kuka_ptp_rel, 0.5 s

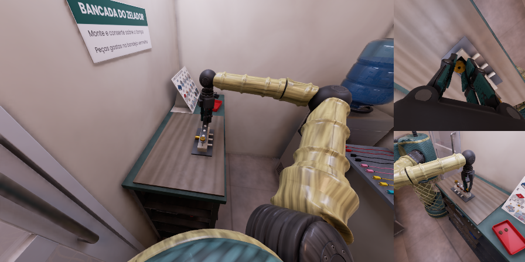R joints 129 73 58 111 -78 -91 138, 637 -463 120, 0 0 -100, -97 22 0, 22. Torso joints 562. Head -34 38. Camera 122 -50 543, 65 -44 -62, -56 -83 0

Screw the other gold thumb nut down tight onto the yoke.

PTP_REL {A1 1.84, A2 -0.42, A3 -2.30, A4 0.11, A5 0.17, A6 0.66, A7 26.60}
GRIP(12.2)
